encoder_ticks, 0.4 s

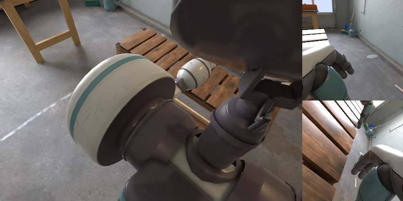R joints 95 21 -77 49 104 -49 -79, 963 -58 827, 33 1 -94, 7 100 3, 85, tips 21 6 154, 30 111 155, 6 111 154. L joints 58 12 -13 74 -28 -74 104, 941 365 806, 58 2 -82, -11 -99 -10, 84, tips 23 -6 153, 30 -111 155, 6 -111 154. Torso joints 464. Base. Camera -63 22 1585, 47 36 -80, 67 -74 6
3124,2284,1167,2606,3232,1489,1149,85,21,6,154,30,111,155,6,111,154,2704,2189,1900,2885,1735,1203,3230,84,23,-6,153,30,-111,155,6,-111,154,464,0,0,2048

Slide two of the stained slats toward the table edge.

3124,2284,1167,2606,3232,1489,1149,85,22,6,154,30,111,155,6,111,155,2636,2208,1904,2997,1744,1160,3219,85,21,-5,154,30,-110,154,6,-111,154,464,0,0,2048
